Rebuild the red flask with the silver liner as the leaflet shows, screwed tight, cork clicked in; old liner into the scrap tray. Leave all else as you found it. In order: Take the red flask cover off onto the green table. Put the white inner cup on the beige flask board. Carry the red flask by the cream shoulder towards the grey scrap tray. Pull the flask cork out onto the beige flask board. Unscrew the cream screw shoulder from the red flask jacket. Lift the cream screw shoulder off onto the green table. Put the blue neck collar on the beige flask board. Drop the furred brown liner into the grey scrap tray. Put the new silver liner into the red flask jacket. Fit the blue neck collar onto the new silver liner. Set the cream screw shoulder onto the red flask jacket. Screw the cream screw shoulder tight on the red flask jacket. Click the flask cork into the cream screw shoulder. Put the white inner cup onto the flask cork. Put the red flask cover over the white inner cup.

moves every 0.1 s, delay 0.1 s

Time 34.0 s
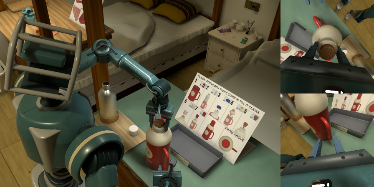C539 R527753437505550586600500495038e482722327 L520728472500600500407499538059e461654513

hold
hold
L499502500
L499500500
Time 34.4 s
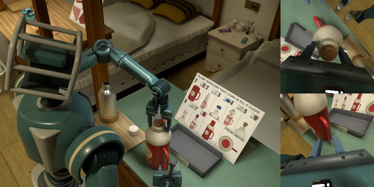C539 R527753437505550586600500495038e482722327 L520729472500600500407500538074e461655513

L499490501
L500476501500500500486
L500463501
L500458500
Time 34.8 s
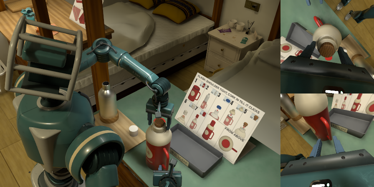C539 R527753437505550586600500495038e482723327 L520724473500600500407500538072e460652513

L499463500
L499473501
L500486501
hold
